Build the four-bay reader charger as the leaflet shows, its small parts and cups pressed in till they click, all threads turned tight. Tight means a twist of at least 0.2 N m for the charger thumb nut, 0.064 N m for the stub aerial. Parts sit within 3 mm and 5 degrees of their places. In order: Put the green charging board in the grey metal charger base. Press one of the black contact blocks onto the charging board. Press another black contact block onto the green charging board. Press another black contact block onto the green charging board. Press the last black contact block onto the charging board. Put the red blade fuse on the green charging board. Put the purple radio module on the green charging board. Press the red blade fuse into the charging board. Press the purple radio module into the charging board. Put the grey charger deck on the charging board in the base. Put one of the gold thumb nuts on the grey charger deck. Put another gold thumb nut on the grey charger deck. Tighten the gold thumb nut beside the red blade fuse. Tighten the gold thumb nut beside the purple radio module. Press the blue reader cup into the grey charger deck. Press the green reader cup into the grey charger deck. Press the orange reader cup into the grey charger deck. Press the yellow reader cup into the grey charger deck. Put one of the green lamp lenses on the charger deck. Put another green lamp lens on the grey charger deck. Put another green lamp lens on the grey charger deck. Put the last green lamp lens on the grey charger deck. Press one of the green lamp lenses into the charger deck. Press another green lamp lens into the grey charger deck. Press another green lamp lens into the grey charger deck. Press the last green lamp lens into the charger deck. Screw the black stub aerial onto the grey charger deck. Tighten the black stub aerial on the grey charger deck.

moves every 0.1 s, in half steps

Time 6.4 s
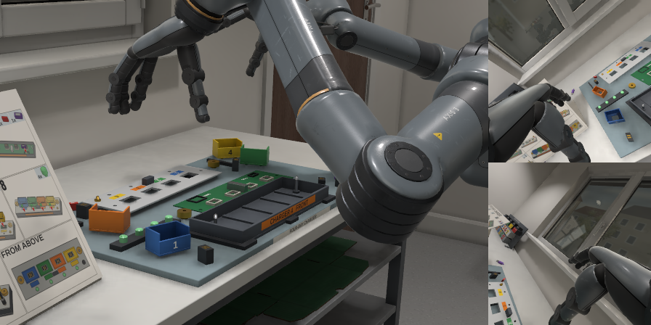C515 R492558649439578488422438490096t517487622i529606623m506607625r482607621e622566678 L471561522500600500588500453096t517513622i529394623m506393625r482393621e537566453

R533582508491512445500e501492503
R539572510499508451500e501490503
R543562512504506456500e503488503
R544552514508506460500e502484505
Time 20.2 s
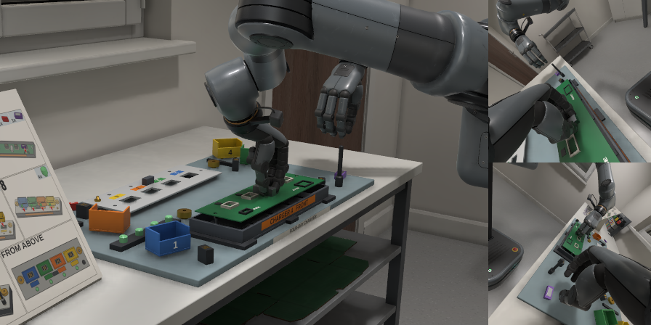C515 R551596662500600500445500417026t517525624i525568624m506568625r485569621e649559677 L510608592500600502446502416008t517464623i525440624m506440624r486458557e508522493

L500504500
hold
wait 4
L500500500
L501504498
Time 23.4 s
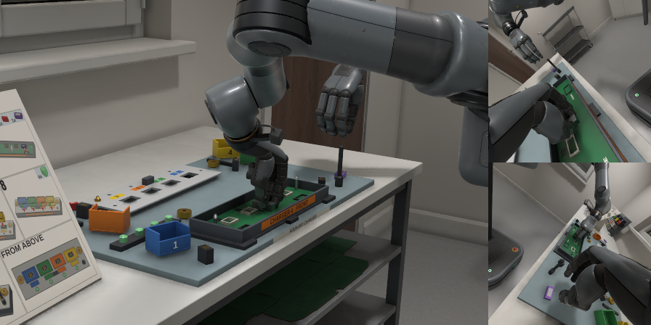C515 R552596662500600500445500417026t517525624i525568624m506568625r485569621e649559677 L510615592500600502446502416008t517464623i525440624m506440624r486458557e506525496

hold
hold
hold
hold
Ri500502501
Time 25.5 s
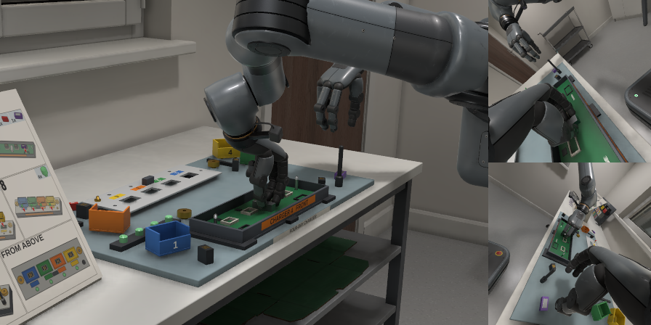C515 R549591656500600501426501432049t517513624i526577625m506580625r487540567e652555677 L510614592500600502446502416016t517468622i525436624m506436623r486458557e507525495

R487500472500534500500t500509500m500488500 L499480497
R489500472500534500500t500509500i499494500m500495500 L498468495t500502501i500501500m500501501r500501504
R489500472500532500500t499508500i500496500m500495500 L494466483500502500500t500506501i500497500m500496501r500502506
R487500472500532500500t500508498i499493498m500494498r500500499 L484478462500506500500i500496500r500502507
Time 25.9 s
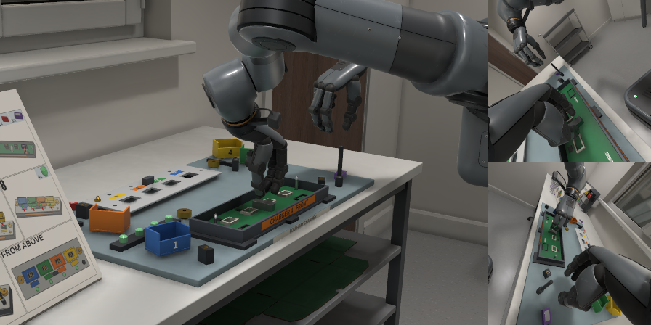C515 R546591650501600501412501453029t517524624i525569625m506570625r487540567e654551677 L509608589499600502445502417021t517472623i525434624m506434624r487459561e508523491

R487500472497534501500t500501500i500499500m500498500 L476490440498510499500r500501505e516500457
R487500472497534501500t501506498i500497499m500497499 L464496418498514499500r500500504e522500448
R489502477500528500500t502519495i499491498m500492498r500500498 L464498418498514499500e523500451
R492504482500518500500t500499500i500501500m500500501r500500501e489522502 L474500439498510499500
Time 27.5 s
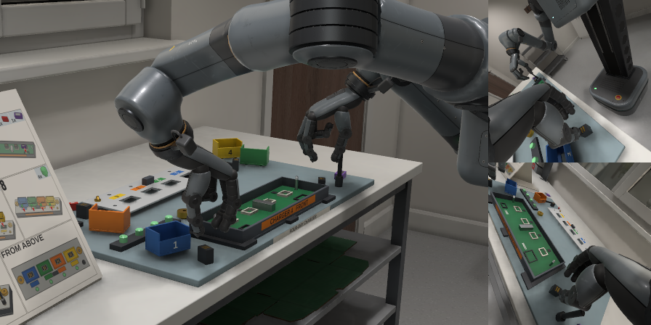C515 R540605637500600500400500507026t517526624i525568624m506568624r487540567e636607647 L487608537500600500424500435025t517474623i525432625m506432624r487460566e521524467

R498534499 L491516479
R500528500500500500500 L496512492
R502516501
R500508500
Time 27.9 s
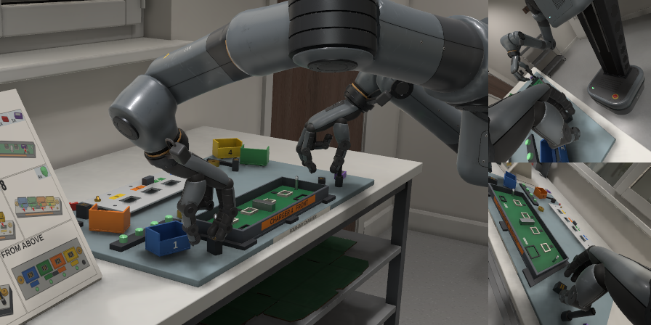C515 R540610637500600500400500507026t517526624i525568624m506568624r487540567e640608645 L486610535500600500423500436025t517474623i525432625m506432624r487460566e521525467

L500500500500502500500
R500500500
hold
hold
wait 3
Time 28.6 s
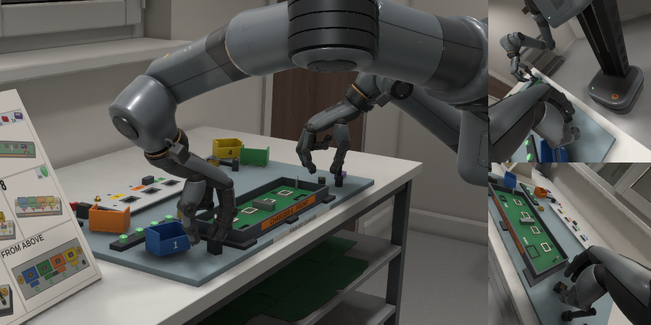C515 R540610637500600500400500507026t517526624i525568624m506568624r487540567e640608645 L486610535500600500423500436025t517474623i525432625m506432624r487460566e521525467

R500498500 L504490512
R502496501 L508484524
R502496501 L512490541
L515500551500502500500
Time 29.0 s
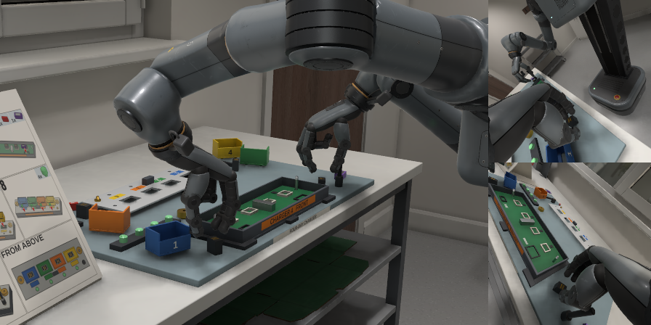C515 R540609637500600500400500507026t517526624i525568624m506568624r487540567e640607645 L487608540500600500423500436025t517474623i525432625m506432624r487460566e520525468

R500502500 L509510538
R500504500 L504514517
L502510505
hold
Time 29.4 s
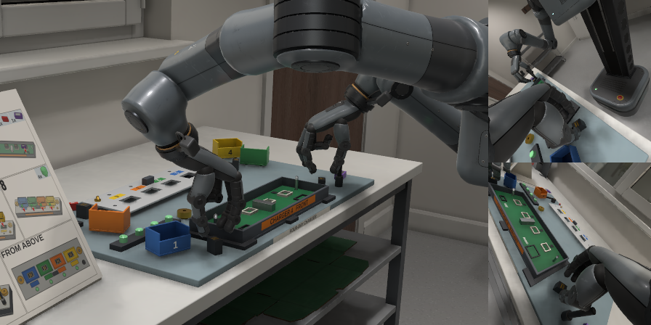C515 R540610637500600500400500507026t517526624i525568624m506568624r487540567e640607645 L489610546500600500422500437025t517474623i525432625m506432624r487460566e517526471

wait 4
R500500500
hold
hold
R501504498 L501504498500502500500
R501510496 L501508496
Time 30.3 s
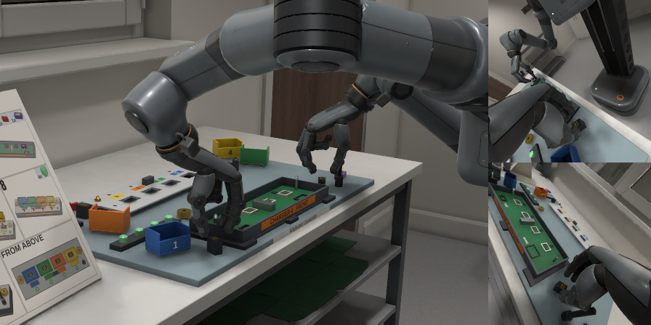C515 R540610637500600500400500507026t517526624i525568624m506568624r487540567e640608645 L489611546500600500422500437025t517474623i525432625m506432624r487460566e517526471

R501518496499498502500 L501518496500502500500
R501524498t500504500i500498500m500497500 L501524496t500497500i500502500m500502500
R501520498500500500500t500506500i500496500m500495500 L501520498t500495500i500504500m500505500
R500512500m500495500 L500512500i500504500
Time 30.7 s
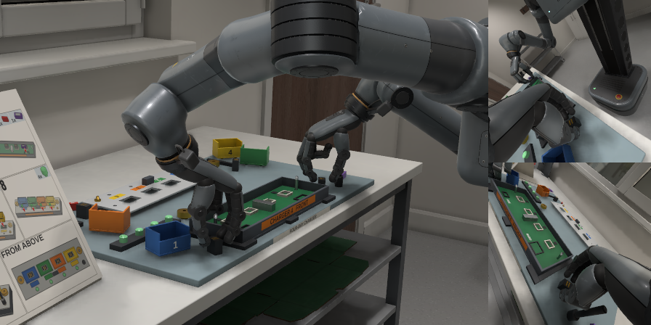C515 R540615636500600500400500506020t517529624i525566624m506566625r487540567e643608644 L489615545500600500421500438021t517472623i525434625m506434624r487460566e517528472

R500506500t500505500i500496500m500495500 Lt500496500i500505500m500505500
Rt500504500i500496500m500495500 Lt500497500i500505500m500505500
Rt500504500i500496500m500495500 Lt500497500i500505500m500505500
Rt500499500i500498500m500499500 Lt500499500i500505500m500505500
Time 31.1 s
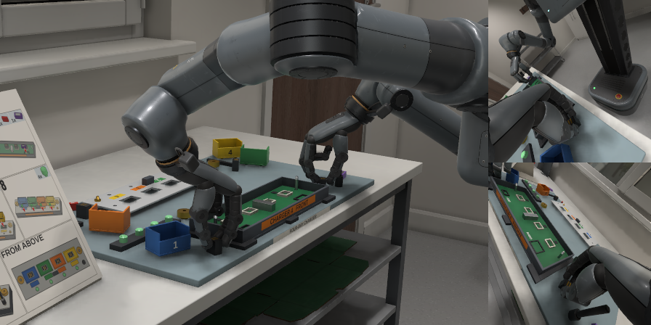C515 R540615636500600500400500507012t517533624i525562625m506560625r487540567e643608644 L489616545500600500421500438012t517468624i525439625m506440625r487460566e517528472

Rt501511496i500495498m500495497r500500499 Lt500495499i500503499m500502499
Rt503524491i499490497m500490495r500500497 Lt502482494i499507497m500507496r500500498
R500498500t504532486i499486495m500486493 Lt503471488i499512495m500511494r500500497
R500494500t504530486i499486494r500500497 L500494500t504469486i499514494m500513493r500500497
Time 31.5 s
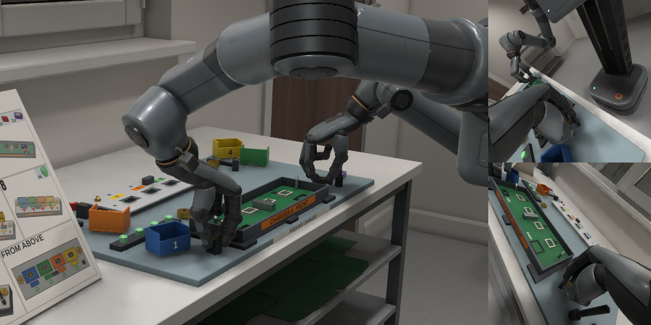C515 R540615636500600500400500507008t517536623i525561625m506560624r487540564e643608644 L489616545500600500421500438008t517466623i525440624m506442624r487460565e517528472

R498486499i499484494m500485493r500500497 L499484502i499516494m500514493r500500497
R496468499500496500500t504529487r500500497 L500464504500506500500m500515493r500500497e504482501
R490450498500490500500r500500497 L502446511500514500500r500500497
R474436496500476500500 L505442527500530500500r500500497
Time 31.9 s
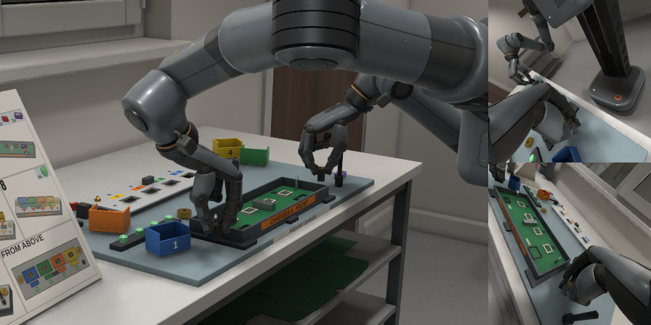C515 R539609636499600500400499503008t517536623i525561625m506560624r487540561e639607646 L489608546500600500418500442008t517465623i525440625m506441624r487460561e517525472

R456432492500460500500r500501497 L506452541500548500500
R438442489500446500500 L506474552500562500500t504471487r500499497
R430456487500440500500 L508490559500568500500e455510586
R437474487500444500500r500501499 L510498564500572500500e460508596
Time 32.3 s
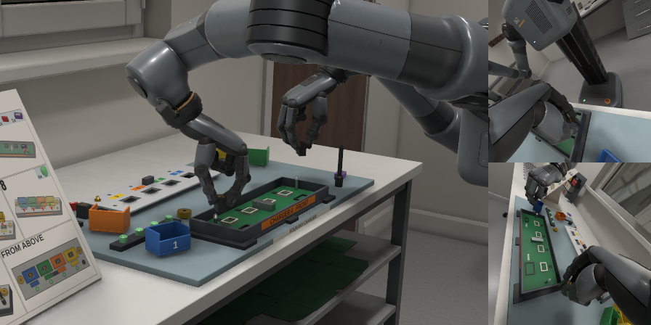C515 R526596634500600500406500466008t517536623i525561625m506560624r487541558e619601655 L491601557500600500402500482008t517465623i525440625m506441624r487459557e510526486

R449490489499454502500 L513500563500574500500m500515492r500499499e467508599
R468498494499472502500 L512508560500572500500
R484498496499486502500 L510516557499566502500
L510530542499550502500
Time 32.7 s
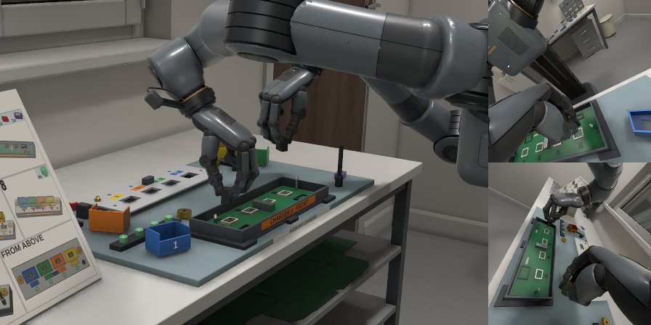C515 R519595633500600500417500445008t517536623i525561625m506560624r487542557e610597656 L493603570500600500407500536008t517465623i525440625m506442624r487458557e504529506

L507536528500534500500
L503530516500518500500
R500500500 L500518506
L500506500502502501500
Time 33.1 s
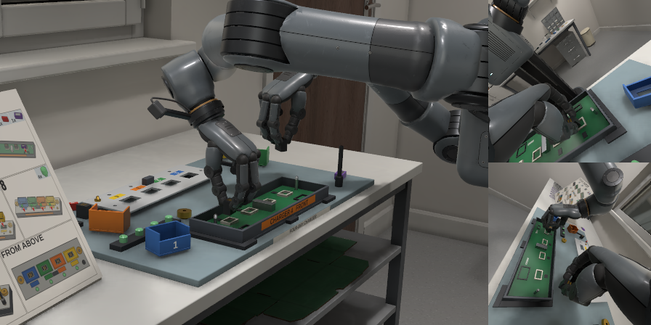C515 R518595632500600500417500444008t517536623i525561625m506560624r487542557e610597656 L494609574500600500414501551008t517465623i525440625m506442624r486458556e503533513

hold
hold
L500500500
hold
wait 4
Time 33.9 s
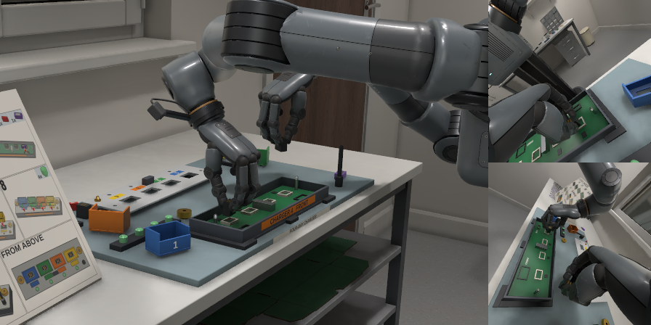C515 R518595632500600500417500445008t517536623i525561625m506560624r487542557e610597656 L494610574500600500414500551008t517465623i525440625m506442624r487458556e503533513

L501502498498502499500
L501504496496504499500
L501504496494508498500
L500504496494508498500e501496515
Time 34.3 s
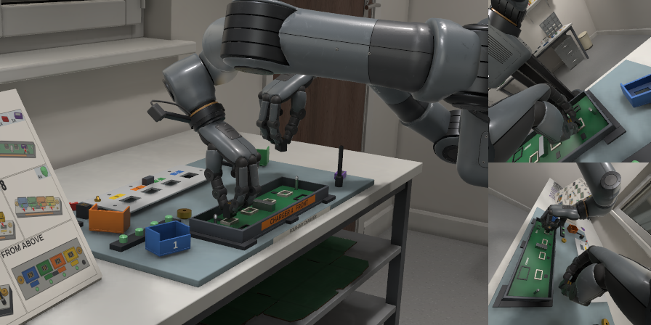C515 R518595632500600500417500445008t517536623i525561625m506560624r487542557e610597656 L494610573502600497416503555008t517465623i525440625m506442624r487458556e503534514

L499508497497506497500
L501510498
L501510498
L500510500
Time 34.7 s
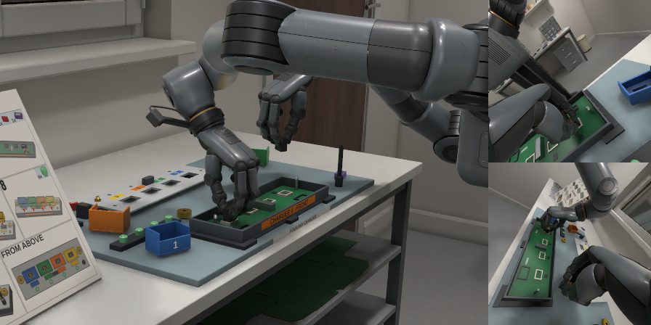C515 R518595632500600500417500445008t517536623i525561625m506560624r487542557e610597656 L494612573503600497417504556008t517465623i525440625m506442624r487458556e503534516

L500510500
L500512500
L500518500
L500522500
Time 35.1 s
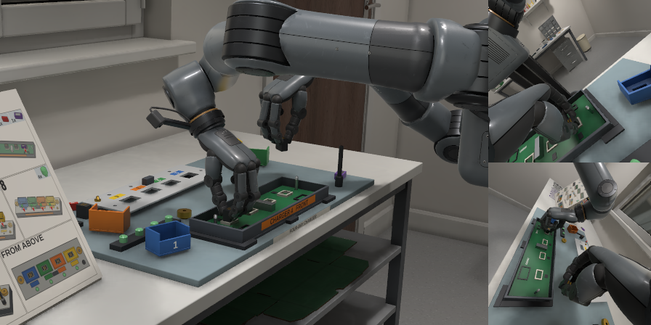C515 R519595632500600500417499445008t517536623i525561625m506560624r487542557e610597656 L494613573502600497417504556008t517465623i525441625m506442624r486458556e503535516

L500524500500500500500
L500528500
Rt503528487i499483493r500501499 L500532500
L500536500
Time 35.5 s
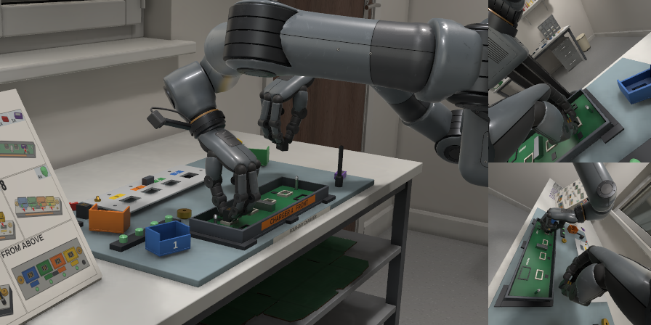C515 R519594632499600500417499445008t516536623i525561624m506560624r486543557e610597656 L494613573501600497417503556007t517465623i525440625m506442624r487458556e503535516

L500540500
L497502501
L498502499
hold
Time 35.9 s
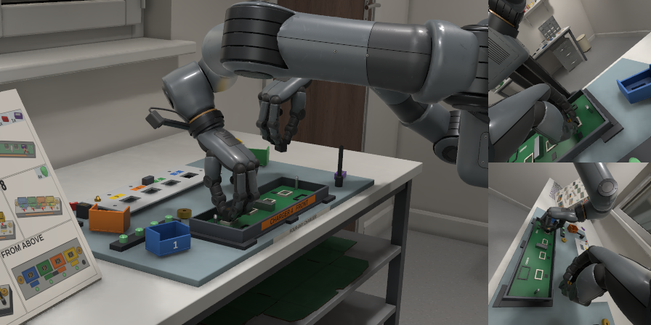C515 R518595633500600500417500445008t516536623i525561624m506560624r486543556e610597656 L494613573502600497418504556008t517465623i525440625m506441624r486458556e503535516

hold
L500506500
hold
R498502499500502500500 L503504499t502483494i499509497m500508496
R501502498500506500500 L503500499t500499500i500501500m500501500
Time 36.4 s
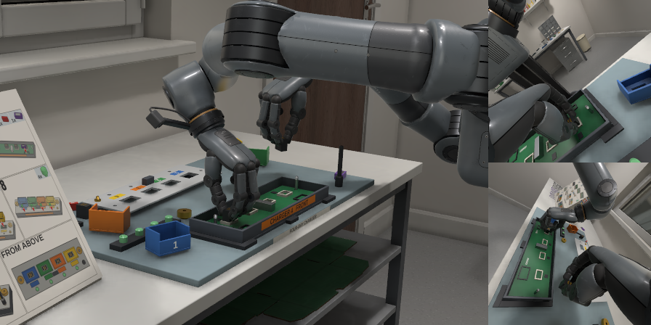C515 R518595632500600500416500445008t516536623i525561624m506560624r486543556e610597656 L494613573502600497417504556008t517465623i525440625m506441624r487458556e503535516

R501500492500516500500 L503498499t500501500i500499500m500499500
R502500484500530500500 L500496500t500501500i500498500m500499500
R504500478500546500500 L500494500t500501500i500498500m500498500
R504500472500562500500 L500490500t500502500i500498500m500498500
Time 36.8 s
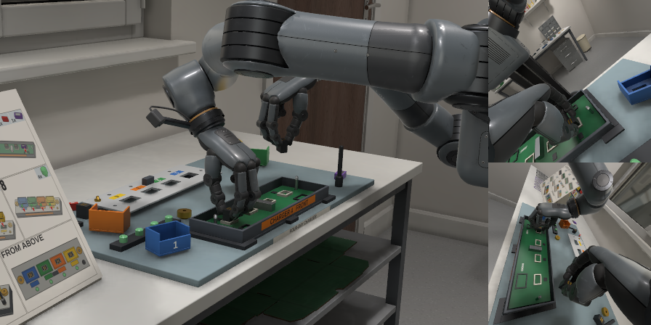C515 R519595629500600500406500465008t516536623i525561624m506560624r486543556e611599655 L494612573502600497417504556013t517468623i525438625m506439624r487458556e503535515

R504504465501570498500 L500476500500498500500t500505500i500496500m500495500r500501503
R505510463499572497500 L497454501500494500500t500504500r500502506
R504522465498572499500 L494440504500482500500t500504500i500496500m500496500r500502507e504468489
R504538467500568500500 L489436507500464500500t500503500m500497500r500501506e506464485
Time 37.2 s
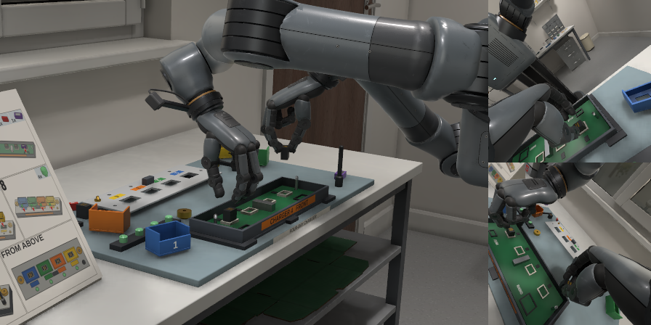C515 R520597622500600500402500518008t516536623i525561624m506560624r486543556e609603649 L493603574502600497414504551022t517473623i525434625m506434624r487460562e503531514

R504550472500558500500t505528488m500484492 L484446509500446500500r500500504
R503552480500542500500 L479468509500434500500
R500542487501526498500 L477486511502428501500
R500526494501512498500 L476496512501426503500r500500501e503496465
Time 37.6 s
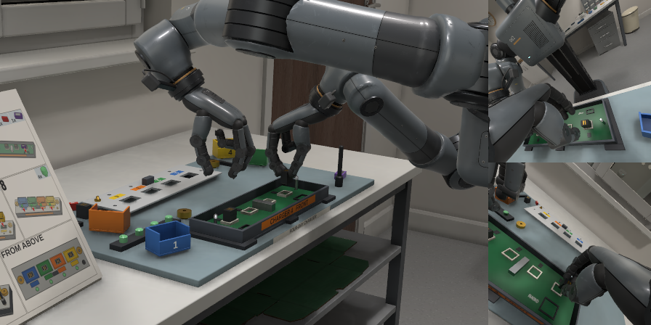C515 R521608617500600500413500550008t517536623i525561624m506559624r486543556e609607642 L489595576503600499400503506026t517474623i525432625m506432624r487460566e504528508

R501512498 L478498513499428502500e507488464
L478498513502426501500e509486459
L478500513502426501500
R500500500 L477500511499426502500
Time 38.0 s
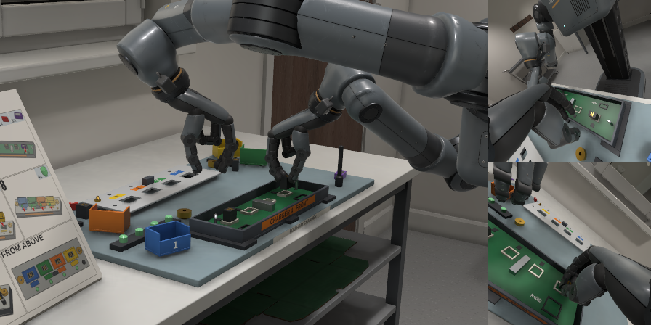C515 R521609617500600500414500551008t517536623i525561624m506559624r486543556e610607642 L484595579502600500413502451026t517475623i525432625m506432624r487460567e506525499

L477500511499426502500
L478500513501426503500e517476460
L478502513501428503500
L478500513499428502500
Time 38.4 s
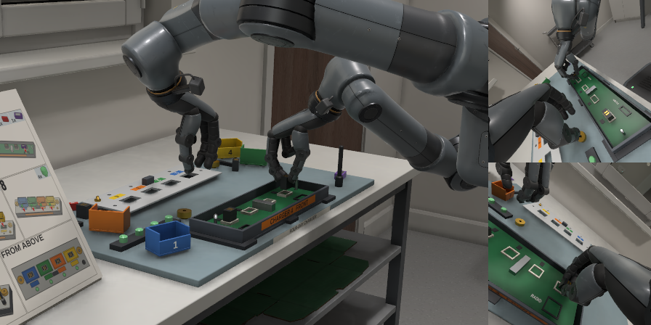C515 R521609617500600500414500551008t517536623i525561624m506559624r486543556e610607642 L479595582501600500452500412026t517475623i525432625m506432624r487460567e509521491

L481500512500432500500
L484500509500440500500e515468489
L489500507499456502500
L493500506499476502500
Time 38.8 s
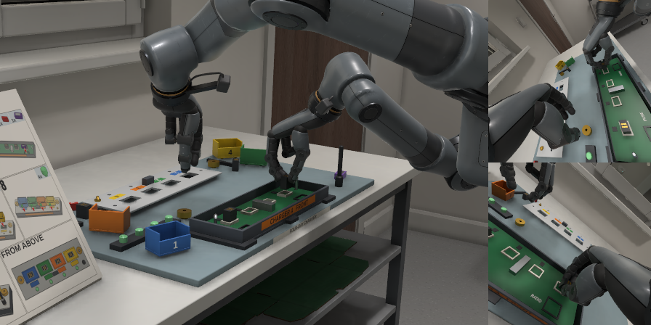C515 R521609617500600500414500551008t517536623i525561624m506559624r486543556e610607642 L475595584500600500495500400026t517475623i525432625m506432624r487460567e512515488

L497502503500490500500
L500500500500496500500
L501500498
hold
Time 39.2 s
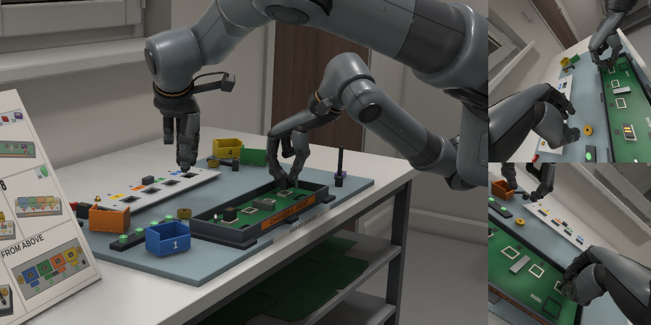C515 R521609617500600500414500551008t517536623i525561624m506559624r486543556e610607642 L474595584500600500500500400026t517475623i525432625m506432624r487460567e512514488

hold
hold
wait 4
R500502500499498502500
R500504500499496502500
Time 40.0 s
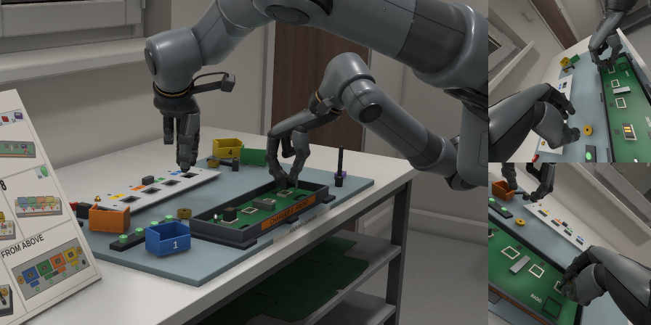C515 R521609617500600500413500550008t517536623i525561624m506559624r486543556e610607642 L474595584500600500500500400026t517475623i525432625m506432624r487460567e512514488

R500504500499492504500
R498504499499490504500
R498508499499492502500
R500510500
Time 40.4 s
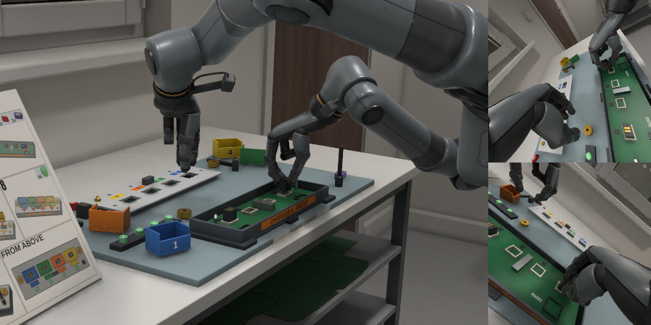C515 R520611617498600499411499545008t517536623i525561624m506559624r486543556e613607643 L474595584500600500500500400026t517475623i525432625m506432624r487460567e512514488

R500510500
R500510500
R500512500
R500512500
